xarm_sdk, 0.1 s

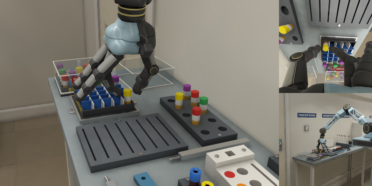R 696 132 67, 0 14 -99, -100 4 1, 27, tips 0 -27 176, 30 123 158, 0 24 178, -30 118 163. Camera 439 -536 370, 36 84 -41, 92 -39 1
arm.set_servo_cartesian([696.3, 132.4, 67.4, 179.7, 8.1, -92.6])
arm.set_gripper_position(153)
arm.move_thumb(0.0, -26.6, 176.2)
arm.move_index(30.3, 123.1, 158.3)
arm.move_middle(0.0, 24.1, 178.0)
arm.move_ring(-30.3, 118.3, 162.6)

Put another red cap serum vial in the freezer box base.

arm.set_servo_cartesian([698.7, 131.1, 82.2, 179.7, 8.1, -92.9])
arm.set_gripper_position(154)
arm.move_thumb(0.0, -26.1, 176.1)
arm.move_index(30.3, 124.4, 157.6)
arm.move_middle(0.0, 23.6, 177.9)
arm.move_ring(-30.3, 121.3, 159.6)
